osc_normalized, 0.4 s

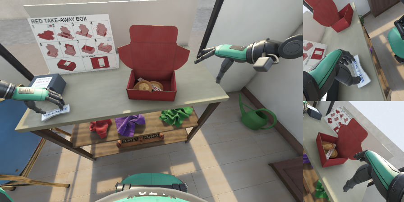R 512 -226 1004, 23 20 -95, 71 63 31, 96, tips 15 -12 123, 21 105 124, 4 106 125, -13 107 122, -28 105 102. L 425 461 852, -1 0 -100, -43 90 0, 56, tips 15 -11 124, 21 -82 125, 4 -82 125, -13 -82 122, -27 -85 109. Base. Head 0 45. Camera 135 0 1287, 62 0 -79, 0 -100 0

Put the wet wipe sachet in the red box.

[0.000, 0.000, 0.000, 0.000, 0.000, 0.000, -1.00, 0.000, 0.000, 0.000, 0.000, 0.000, 0.000, 0.000, 0.000, 0.000, 0.000, 0.000, 0.000, 0.000, 0.000, 0.000, 0.001, 0.000, -0.020, 0.000, 0.000, 0.000, -0.17, 0.000, 0.000, 0.000, 0.000, 0.000, 0.000, 0.000, 0.000, 0.000, 0.000, 0.000, 0.000, 0.000, 0.000, 0.000, 0.000, 0.000, 0.000, 0.000, 0.000]
